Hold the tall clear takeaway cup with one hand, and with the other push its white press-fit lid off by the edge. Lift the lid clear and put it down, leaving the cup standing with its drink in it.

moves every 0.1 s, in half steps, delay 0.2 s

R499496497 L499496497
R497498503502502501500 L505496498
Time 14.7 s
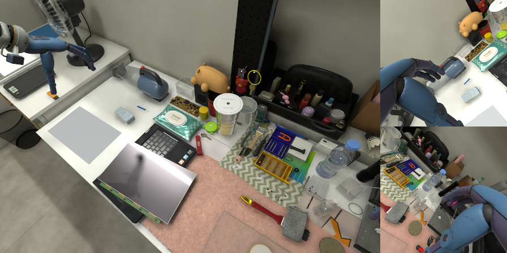C553 R574608260500600500561500580116t515473639i523611642m506611642r489611637e567608130 L402595377500600500440500420116t515527639i523389642m506389642r490388637e295615325

R491500511506504502500 L517498496
R481504525510508502500 L538502496500504500500
R472508540516514502500 L562504496500506500500
R462512554524520506500 L584504496503506499500
R456516564527522507500 L598504493503506499500
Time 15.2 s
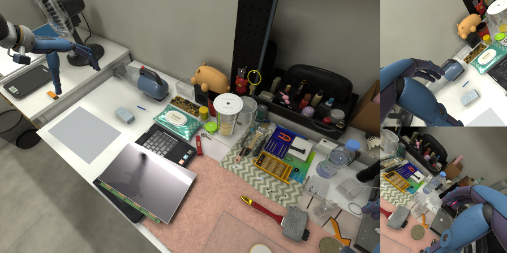C553 R570609266498600507565496576116t515473639i523611642m506611642r489612637e567610133 L410596377500600499438499422116t515527639i523389642m506389642r490388637e302616327

R451518571527524507500 L604504494501508498500
R450516572529524508500 L607506493501508498500
R448516572530524506500 L604506494503508499500
R447516569530524506500 L604506494503508499500e590498507
R448518572529524508500 L604506494501506498500e589496505
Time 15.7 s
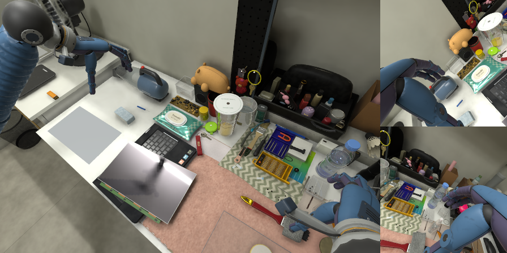C553 R557614286496594533581484557116t515473639i523611642m506611642r489612637e565618144 L438598377500600500433500426116t515527639i523389642m506389642r490388637e326617332

R448518572529524508500 L604506494501508498500e591496501
R448520572530524506500 L604508494503508499500
R448518572530526506500 L604506494503508499500
R446520573529526508500 L605506492503508499500
R446520573528524505500e459556583 L604506494501508498500
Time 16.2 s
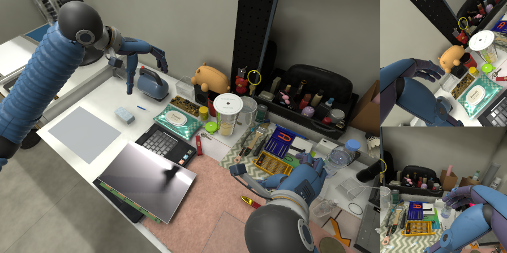C553 R544619307500582557592478531116t515473639i523611642m506611642r489612637e560629161 L466601376501600501427501431116t515527639i523389642m506389642r490388637e349615332

R448518572528522505500e464534576 L600506494502506496500
R450516568527522507500e485474561 L594506493503506497500
R451514566526522506500e502408557 L592504493503506497500
R453518567526522506500e502374562 L596504494501506498500
R456522570527524507500e487374577 L599506496501508498500
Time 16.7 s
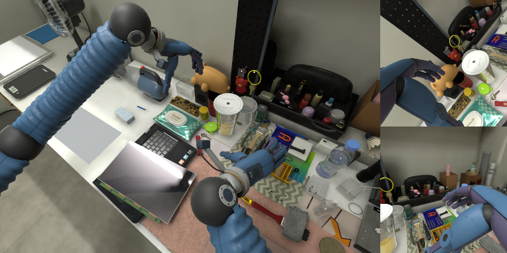C553 R530624327509566575598480506116t515473639i523611642m506611642r489612637e554626179 L493604376502600501423502436116t515527639i523389642m506389642r490388637e372612329

R460526574527524507500e469392591 L602508495503508499500
R467530575527524507500e453420597 L600508494503508499500
R479530567526522506500e451448588 L591502495503506497500
R490528554519518506500e455470572 L576502495503504497500
R498522536513512505500e466488551 L552502496
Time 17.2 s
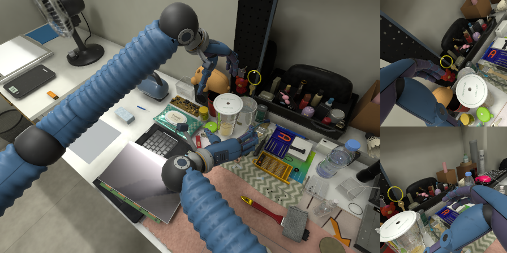C553 R522631347523546586597488481116t515473639i523611642m506611642r489612637e546600201 L520606375502600501419502442116t515527639i523389642m506389642r490388637e395605321

R500510520507508503500e479496530 L529496497501502498500
R500504506e486502518
R497500501500500500500
hold
L499500497
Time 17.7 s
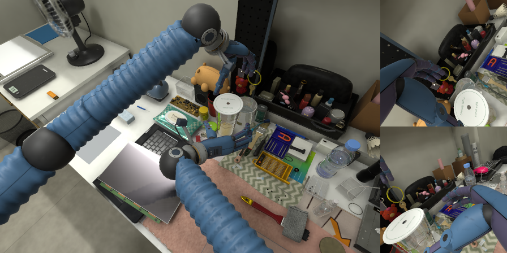C553 R522634353527541587596492474116t515473639i523611642m506611642r489612637e541597207 L528606375503600502418503443116t515527639i523389642m506389642r490388637e402602317

hold
hold
R499492497 L497492497
hold
hold
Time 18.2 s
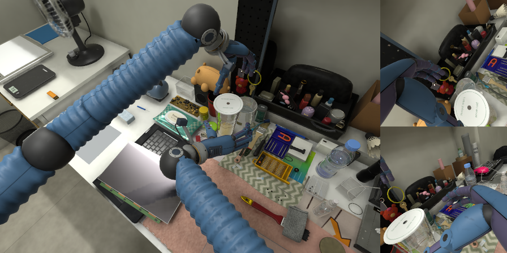C553 R522634353527541587596492474116t515473639i523611642m506611642r489612637e541597207 L528607375503600502418503443116t515527639i523389642m506389642r490388637e402602317

L499496497
R498496499
hold
R497498501 Lt500499500i500501500r500502500
R499506508e489498517 L497500497t500494502i500504501m500502500
R498516521e480482528 L496506498t500499500i500502500
R498526536e468470541 L496512500m500502500r500501500
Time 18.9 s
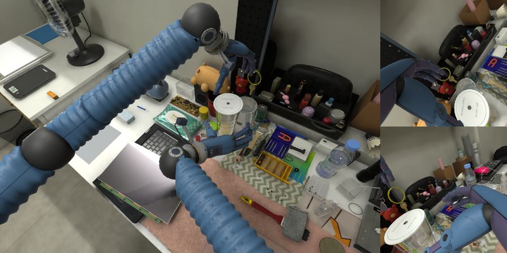C553 R522634354527541587596492474116t515473639i523611642m506611642r489612637e541597208 L528606375503600502418503443116t515526639i523390642m506389642r490390637e402602317

R500530546t500501500r500497500e454462552 L495514502t500502500
R502530548t500505502i500497501m500498500r500495500e452474554 L495518502t500500501
R503528549t500502501i500498500r500499500e456502549 L496520500t500499500
R510532550t500504502i500493500m500492500r500495500 L496524500
R514526549t500504501 L496520500t500501500
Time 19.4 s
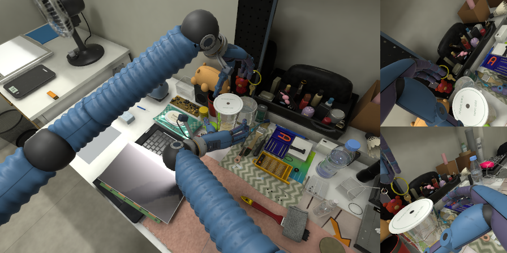C553 R522642365527540587596492474116t515476640i523609643m506610642r490608637e531589219 L527611376503600502418503443116t515524640i523391642m506391642r490391637e401606318

R515516543t500502501i500500499m500499500r500499500 L496518500
R508512532t500501500i500500499m500499500r500499500 L496520498
R508506518t500504500i500496500m500496500r500496500 L496520500
R502500510t500505500i500494500r500495500 L496522500
Rt500505500i500494500m500495500r500495500 L496522498
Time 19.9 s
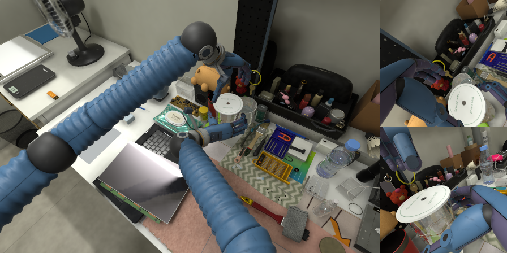C553 R525649377527541587596492474109t515480641i523604642m506604642r490604637e524595226 L526618376503600502418503443116t515525639i523391642m506391642r490391637e399610319

Rt499505502i500494500m500495500r500495500 L496520498
Rt499505501i500494500m500495500r500495500 L498516499
Ri500494501m500495500r500495500 L498510499
Rt500500501i500494500m500495500r500495500 L499506497
Rt500499501i500495500m500495500r500495500 L499502497
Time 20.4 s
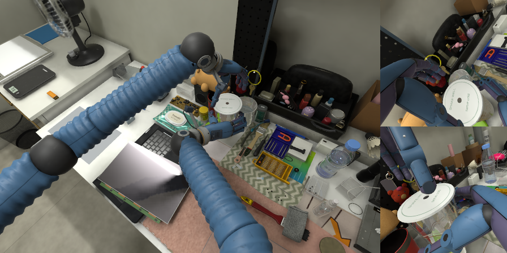C553 R525650378527541587596492474090t515489642i523594642m506595642r490595637e524595226 L526624377503600502418503443116t515525639i523391642m506391642r490391637e398614319

Rt500501500i500495500m500495500r500495500
Rt500505498i500499500m500495500r500495500
Rt501505501m500499500r500495500
Rt501515505i500493500r500499500
Rt501521507i499488500m500494499
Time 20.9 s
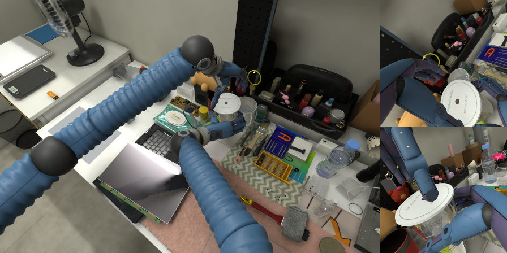C553 R525650378527541587596492474096t514482639i523593642m506593643r490589638e524595226 L525625377503600502418503443116t515525639i523391642m506391642r490391637e397615319

Rt500520504i499485499m500492498r500498500
Rm500491498r500497500
Rt499515503i499485499r500496500
R500496496m500491499
hold
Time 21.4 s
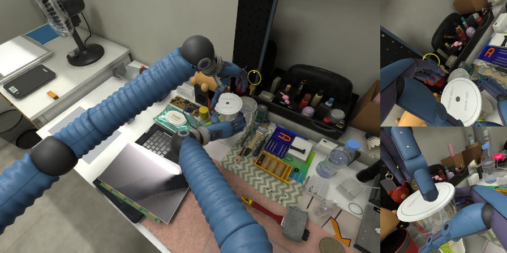C553 R525650378527541587596492474089t515489643i523593642m506592642r490589638e524595226 L525625377503600502418503443116t515525639i523391642m506391642r490391637e397615319

hold
hold
L497504497
L495514496i500501500m500501500r500501500
L497526497t500498501i500502500e499514497
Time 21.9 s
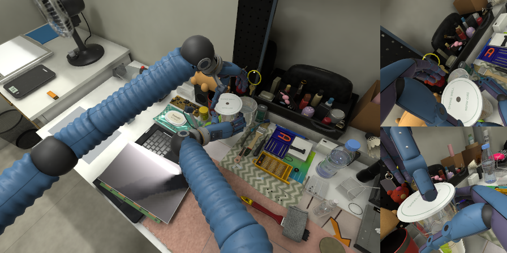C553 R525650377527541587596492474087t514490644i523592642m506592642r489589638e524595226 L525625377503600502418503443116t515525639i523391642m506391642r490391637e397615319

L499530497t500494502i500504501m500502500r500503500
L499526497t500498501i500502500m500503500
L500520496t500498501m500501500r500504500
L499510497t500495502i500503500m500502500r500504500
L499504497t500498500i500502500m500503500
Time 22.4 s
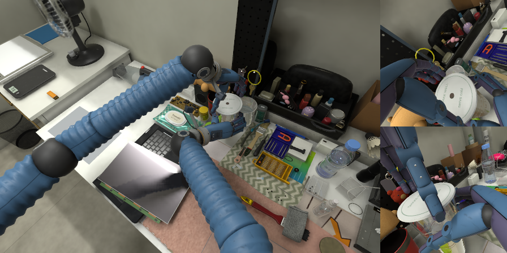C553 R525650377527541587596492474087t514490644i523592642m506592642r489589638e524595226 L525633377503600502418503443112t515521641i523395643m506394642r490394637e395619319

Li500501500m500501500r500501500
Lt500494501i500508500m500507500r500503500
Lt500497501i500504500m500504500
Lt500496500i500499500m500501500r500501500
Li500498500m500501500r500503500
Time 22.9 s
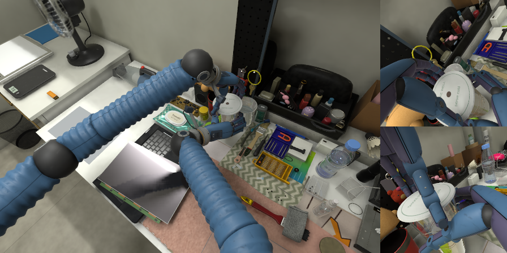C553 R525650377527541587596492474087t514490644i523592642m506592642r489589638e524595226 L525634377503600502418503443101t515517642i523401642m506400642r490399637e395620319

Lt500495501i500501500m500501500r500505500
L500496496t499492503i500505500m500503500r500505500
Lt500489504i500505500
Lm500502500
Lr500501500
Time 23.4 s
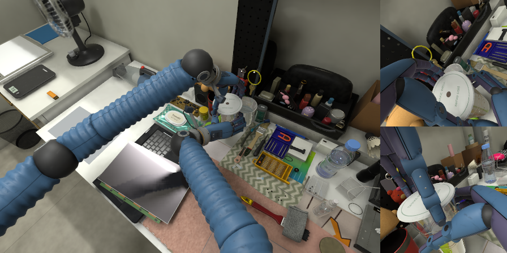C553 R525650377527541587596492474087t514490644i523592642m506592642r489589638e524595226 L525634377503600502418503443096t515512644i523401642m506401642r490405637e395620319

L499496497503500499500
L499496497503500497500t501490502
L499494497504500495500
L500492496506500492500
L498490495506500490500
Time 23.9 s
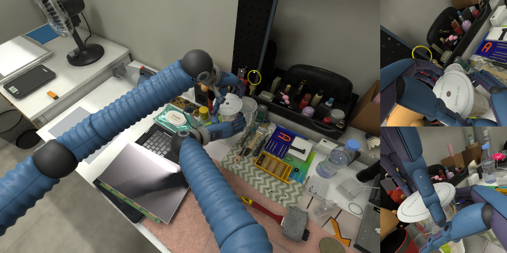C553 R525650377527541587596492474087t514490644i523592642m506592642r489589638e524595226 L525634377503600503418504443096t515512644i523401642m506401642r490405637e394620320

L497488497506500490500t500494501i499504501m500503500
L499488497506500490500
L501488498506500490500
L503488497507502488500i500504500
L503488499507500488500t501494500r500501500
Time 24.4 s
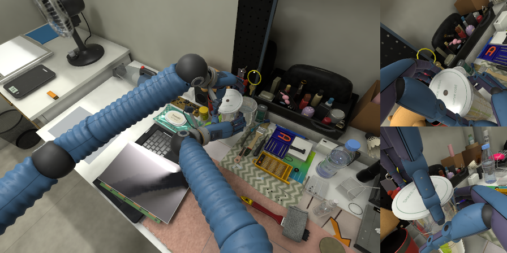C553 R525650377527541587596492474086t515491644i523592642m506592642r489589638e524595226 L525633377512599508419514443090t515509644i522403643m506403642r490406637e389624321

L501488498506500490500
L501488498506500490500t501492500i500501500
Rt497515503r500496499 L500486496
L500484496
L503482497498500506500
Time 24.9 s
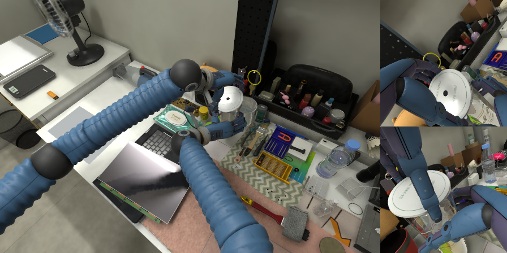C553 R525650377527541587596493474086t516491644i523592642m505592642r489588638e524595226 L525631378521597514421526445090t514509643i523405643m506404642r490406637e385628322

L503484497494500510500t502493502
L505484498493500512500
Rt496513502i500486499m501491499 L506486500494500510500t502492501i500502500
L506484500494500510500t501492501
Rt500514503i500486499 L504486500494500508500t500496500i500504500
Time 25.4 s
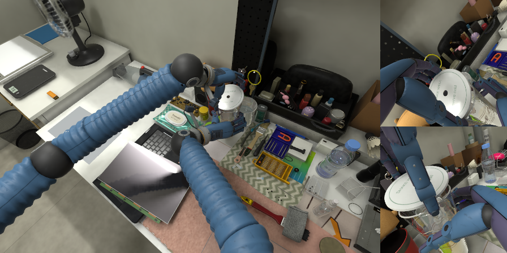C553 R525650377527542587596493474085t514491644i523592642m505592642r489588637e524595226 L526628377515598510419518444088t516508644i523404642m506404642r490406637e390622321

L503488499498500506500
Lr500501500
L499496497t499494500m500502500r500502500
Rt502515503m500492499 Lt499496500i500501500
Lt499505498i500503500m500503500r500503500
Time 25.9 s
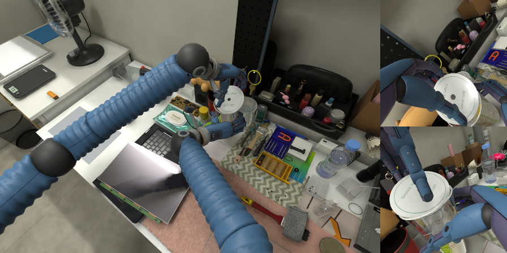C553 R525650377527541587596492474086t512490644i523591642m506591642r489588637e524595226 L526626378510599507418513444082t516503644i523407642m506405642r490407637e393619320

Lt500506498i500504500m500505500
Lt500504499i500502500m500501500
Lt500504499m500501500
Lt500502499
L499498497t500498501i500503500m500502500
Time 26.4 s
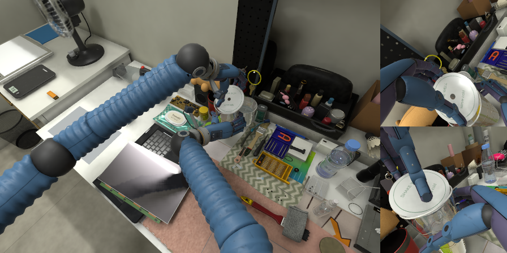C553 R525650377527541587596492474087t514489643i523591642m506591642r489588637e524595226 L526626378510599507418513444081t515506642i523411642m506409642r490410637e393619320

L499496497498500504500t500499500i500502500r500502500
L502488496494500510500t500497500i500503500m500504500r500503500
L503480497489500515500i500504500m500505500r500505500
Rt502517503 L503476497489500517500t500497500m500505500
L501478498489500515500t500495501i500504500m500505500r500505500
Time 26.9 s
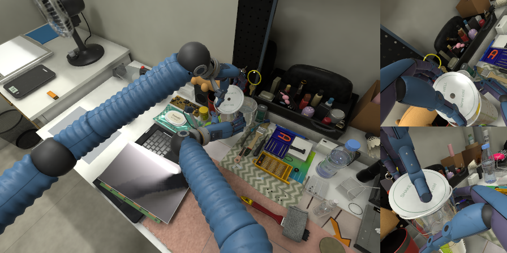C553 R525650377527541587596492474087t514489643i523591642m506591642r489588637e524595226 L526626378506600504418507443077t515505642i523414642m506412642r490413637e397615319

L502480496492500514500t500495501i500503500m500504500
L501484498493498512500t500495501i500505500m500505500r500505500
L500486496t500495501m500504500
L497490497t500495501i500505500m500505500r500505500
L497492497t500496501i500504500m500504500
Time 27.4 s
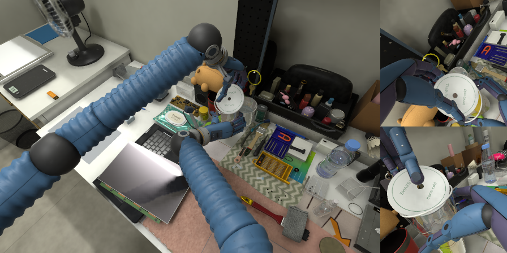C553 R525650377527541587596492474089t515488642i523592642m506592643r489588637e524595226 L526622378493600495418491443063t515498643i523421642m506420642r490420637e405605315

L497490497t500496500i500505500m500505500r500505500
Lt500497500
L500490496t500496500i500505500m500505500r499505500
Lt500495501
L499492497t500495500i500505500m500505500r500505500
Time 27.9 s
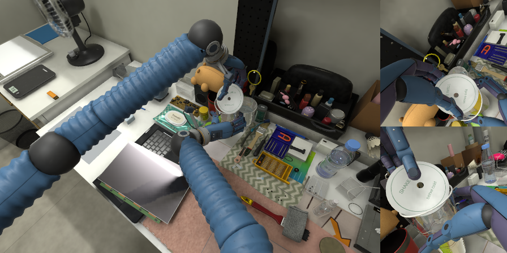C553 R525650377527541587596492474089t515488642i523592642m506592643r489588637e524595226 L525621377493600495418491443049t515492644i523427642m506427642r490427637e405605315

L499494497t500495500
L499492497t500496500i500505500m500505500r500505500
Lt500495500
Lt500496500i500503499m500501499
Rt500519504i499487499m499492498r501497500 Lt499500500i500501500m500501500
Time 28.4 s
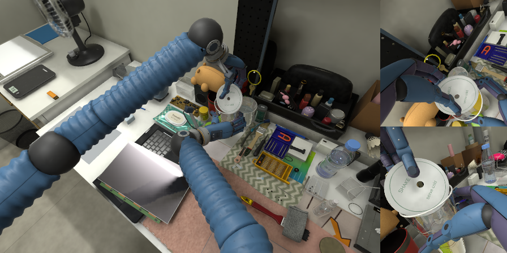C553 R525650377527541587596492474089t515488642i523592642m506592643r489588637e524595226 L525620377493600495418491443034t515484644i523435642m506435642r489434637e405605315

Lt500498500i500502500m500503500r500503500
L501494498t500497500i500501500m501500500
Lt500499500m501500500r501500500
Lt500498500i500501500m500502500r500501500
Lt500496501i500502500m500502500r500504500
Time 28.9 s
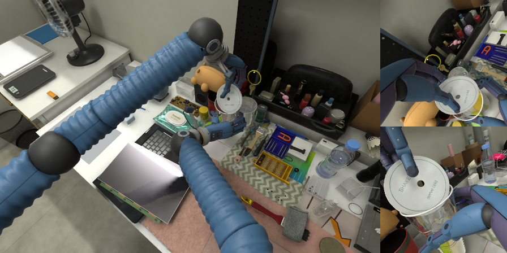C553 R525650377527541587596492474089t515489642i523593642m505592642r490589637e524595226 L526619378493600495418491443027t515479644i523438642m506437642r489438637e406604315

Lt500499500i501500500m499500500r500501500
L501496498t500498499i500502500m500502500r500502500
Lt500497499i500504500m500505500r500504500
L503494497t500495500i500505500r500505500
L503494499t500495500i500505500m500505500r500505500
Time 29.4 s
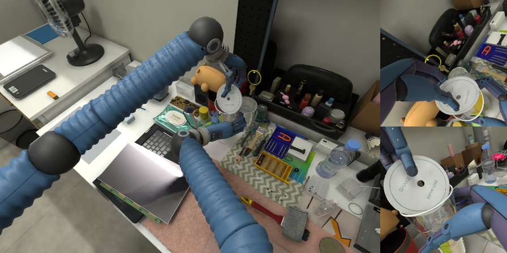C553 R525650377527541587596492474089t515489642i523593642m505592642r490589637e524595226 L526619378493600495418491443021t515476644i523440642m506439642r490440637e406604315

Rt499519504 L503496499t500495499i500505500m500505500r500505500
L503496499i500505500m500505500r500505500
L503496499t500495499i500505500m500505500r500505500
Lt499495499i500505500m500505500r500505500
Lt499500500i500501500m500505500r500505500
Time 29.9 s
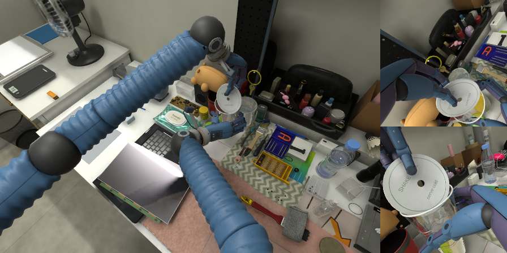C553 R525650377527541587596492474089t514489642i523593642m505592642r490589637e524595226 L527619378493600495418491443004t516467644i523448642m506448642r490449637e408603314

Lt500499500i499502499m500500499r500504500
Lt500494500i499504498m500500499r500501500
Lt501488499i499506497m500500499r500501500
Lt501486499i499507497m500502499r500501499
L499496497t501488499r500502499
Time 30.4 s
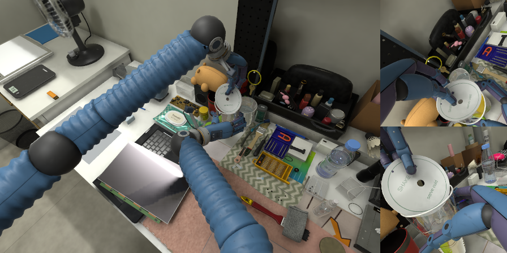C553 R525650377527541587596492474089t514489642i523593642m505592642r490589637e524595226 L527619378493600495418491443001t515466644i523450642m506451642r489453638e407603314

hold
Lt500489499
L499492497
L499488497
Rt501520504m501491498 L501480498
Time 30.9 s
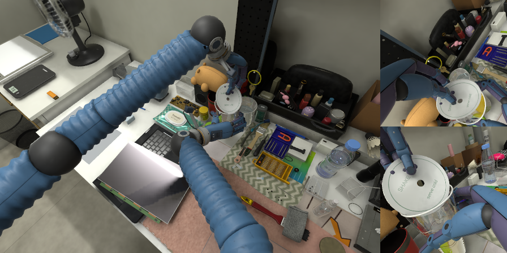C553 R525650377527541587596492474089t514489642i523593642m505592642r490589637e524595226 L527619379493600495418491443000t515465644i523450642m506451642r489453638e408603314

L501470498
L503458497
L503448497
L504442500
L504438500
